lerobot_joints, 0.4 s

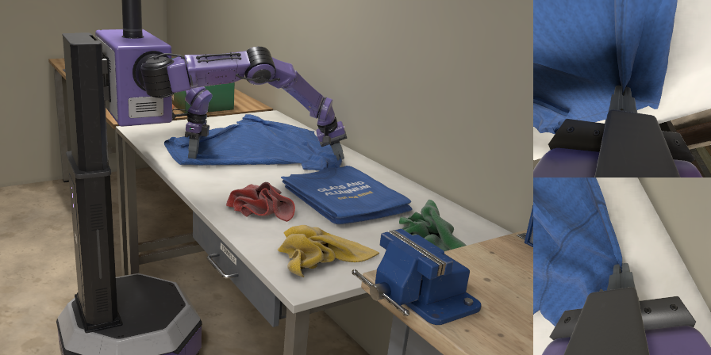R joints 102 14 31 56 -48 -34 -24, 729 -214 836, 47 3 -88, 80 -44 41, 3. L joints 63 22 85 124 -78 -110 105, 248 -4 818, -10 -1 -99, -55 -83 6, 3. Torso joints 743. Base. Camera -389 -1926 1546, 41 84 -37, 91 -42 5
{"right_j1.pos": 101.8, "right_j2.pos": 13.5, "right_j3.pos": 30.7, "right_j4.pos": 55.9, "right_j5.pos": -47.7, "right_j6.pos": -34.3, "right_j7.pos": -24.2, "right_grip.pos": 3, "left_j1.pos": 62.9, "left_j2.pos": 22.5, "left_j3.pos": 85.1, "left_j4.pos": 124.4, "left_j5.pos": -78.1, "left_j6.pos": -109.8, "left_j7.pos": 104.6, "left_grip.pos": 4, "t1.pos": 743.1, "forward.pos": 0.0, "left.pos": 0.0, "turn_left.pos": 0.0}

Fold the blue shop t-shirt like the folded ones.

{"right_j1.pos": 101.8, "right_j2.pos": 13.5, "right_j3.pos": 30.7, "right_j4.pos": 55.9, "right_j5.pos": -47.7, "right_j6.pos": -34.2, "right_j7.pos": -24.2, "right_grip.pos": 6, "left_j1.pos": 63.0, "left_j2.pos": 21.8, "left_j3.pos": 85.0, "left_j4.pos": 124.1, "left_j5.pos": -78.1, "left_j6.pos": -109.7, "left_j7.pos": 105.0, "left_grip.pos": 0, "t1.pos": 743.1, "forward.pos": 0.0, "left.pos": 0.0, "turn_left.pos": 0.0}
